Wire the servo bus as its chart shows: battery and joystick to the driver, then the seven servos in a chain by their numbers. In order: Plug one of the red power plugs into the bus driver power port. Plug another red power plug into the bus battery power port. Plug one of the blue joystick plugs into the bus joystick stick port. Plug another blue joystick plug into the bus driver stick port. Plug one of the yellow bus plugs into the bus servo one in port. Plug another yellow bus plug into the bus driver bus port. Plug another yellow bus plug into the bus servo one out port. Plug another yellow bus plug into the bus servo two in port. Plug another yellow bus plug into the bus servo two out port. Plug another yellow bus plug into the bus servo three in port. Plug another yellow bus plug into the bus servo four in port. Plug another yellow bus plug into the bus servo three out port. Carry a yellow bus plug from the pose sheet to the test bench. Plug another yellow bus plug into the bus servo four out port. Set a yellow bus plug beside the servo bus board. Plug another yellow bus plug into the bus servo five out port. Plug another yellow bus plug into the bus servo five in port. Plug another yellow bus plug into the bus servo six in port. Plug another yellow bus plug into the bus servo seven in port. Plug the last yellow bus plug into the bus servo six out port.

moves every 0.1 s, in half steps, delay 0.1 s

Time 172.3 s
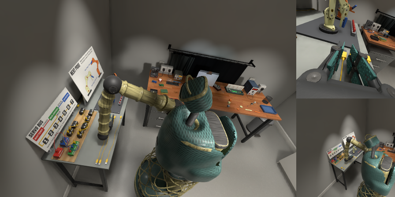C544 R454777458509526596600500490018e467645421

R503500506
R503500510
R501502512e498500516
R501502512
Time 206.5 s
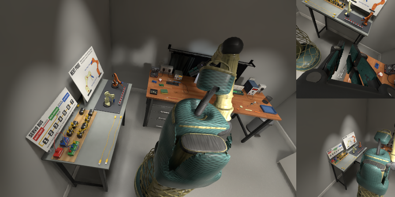C544 R635683539424564489486500599018e638576457

B509500500
B518500500
B527500500
B535500500
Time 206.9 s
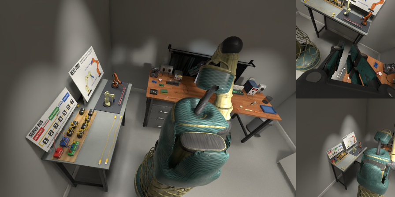C544 R635682543424564490486500599018e638576461

B542500499
B549500499
B555500500
B560500500
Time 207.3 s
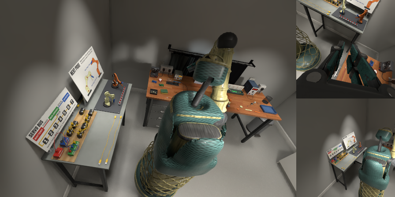C544 R634683560424564490486500599018e638576478

B564500500
B567500500
B568500500
B569500500
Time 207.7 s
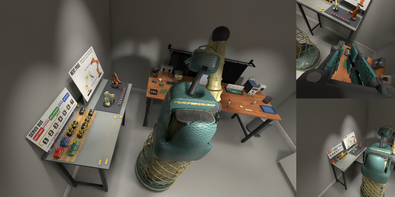C544 R634683588424564490486500599018e637576505

B568500500
B566500500
B563500500
B559500500
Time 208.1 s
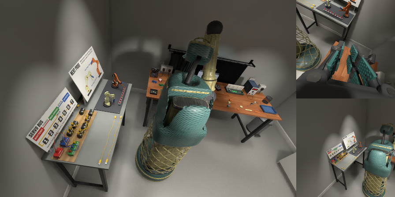C544 R633683617424564489486500599018e637576534

B553500500
B546500500
B539500500
B532500500
